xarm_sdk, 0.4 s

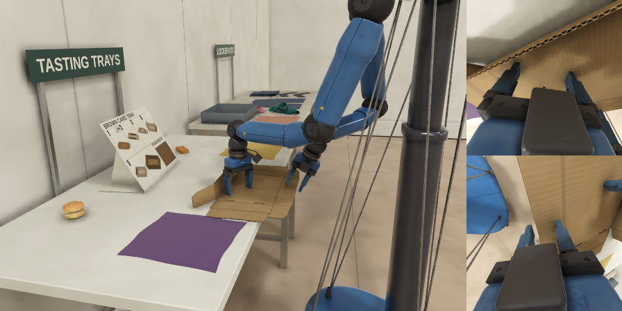R 296 -44 12, 43 1 -91, 90 4 43, 45. L 490 48 15, 0 0 -100, -54 -84 0, 94. Base. Camera 114 1313 531, 28 -92 -28, -96 -29 -2
right.set_servo_cartesian([295.6, -43.7, 11.6, 154.8, 0.2, 92.3])
right.set_gripper_position(410)
left.set_servo_cartesian([490.1, 47.9, 14.8, -180.0, -0.2, -32.7])
left.set_gripper_position(849)
base.move(0.0, 0.0, 0.0)

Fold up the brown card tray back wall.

right.set_servo_cartesian([310.1, -43.2, 17.7, 155.0, 0.2, 92.4])
left.set_servo_cartesian([489.2, 47.7, 2.6, -180.1, -0.1, -32.6])
left.set_gripper_position(850)
base.move(0.1, 0.0, 0.0)
